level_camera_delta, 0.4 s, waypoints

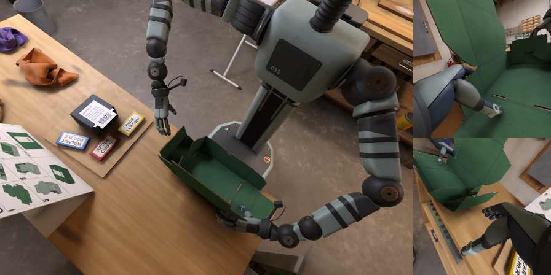R -59 729 421, 34 93 -12, -21 -5 -98, 81, tips 12 -10 103, 18 89 104, 3 90 106, -10 90 102. L 172 776 102, -45 67 59, 89 36 27, 78, tips 16 6 103, 17 -80 106, 3 -89 105, -11 -90 102. Base. Camera 805, 10 89 44, 99 -11 0

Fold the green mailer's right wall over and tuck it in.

R501504499501500500500t500500500i500499500m500500500 L500507502500501501498t490499499i501501500m500500500r500500500 B500500500
